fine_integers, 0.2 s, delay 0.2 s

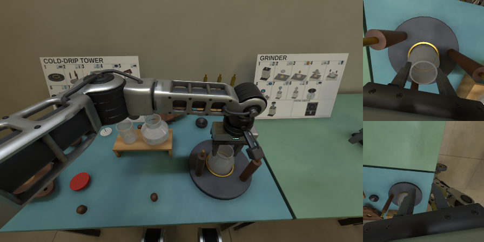R 277 -396 252, -6 16 -98, -93 -37 0, 38. L 355 -140 106, 1 0 -100, 1 100 0, 55. Base. Head 0 46. Camera 120 0 493, 69 0 -72, 0 -100 0
27737,-39630,25180,-25077,17054,2197,3802,35459,-14000,10600,228,31352,-7,5545,0,0,0,3,8030

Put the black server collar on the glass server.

27744,-39633,25183,-25077,17055,2200,3802,35454,-13987,10848,232,31334,-41,7248,3,4,4,0,8041
